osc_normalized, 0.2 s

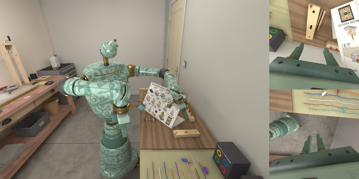R 586 -231 353, 0 0 -100, 91 -41 0, 17. L 596 305 199, 26 35 -90, -78 62 2, 68. Base. Camera 964 -464 765, -71 57 -41, 65 76 -5

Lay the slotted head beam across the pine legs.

[0.000, 0.000, 0.000, 0.000, 0.000, 0.000, 0.69, 0.135, -0.028, -0.272, 0.008, -0.015, 0.009, -0.23, 0.000, 0.000, 0.000]
